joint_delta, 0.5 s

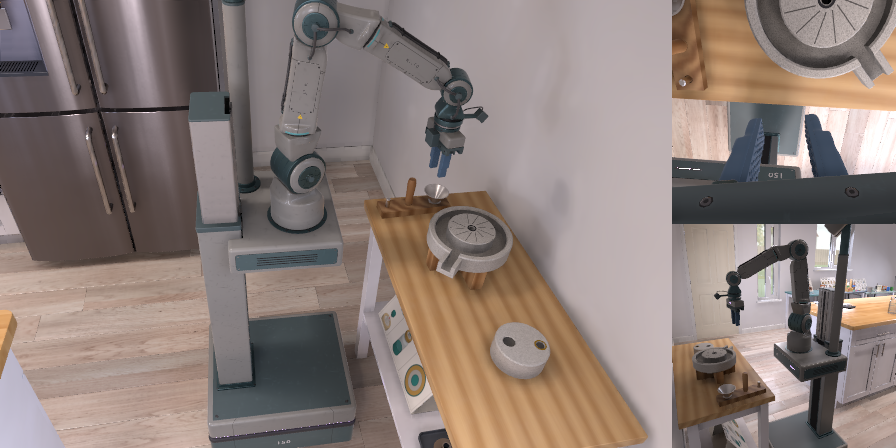R joints -24 -1 -34 120 0 61 -20, 413 -63 309, 0 0 -100, 18 -98 0, 34. Torso joints 540. Base. Camera -73 -1138 1077, 16 74 -65, 99 -16 6

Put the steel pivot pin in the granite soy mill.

R413513607569507418664500
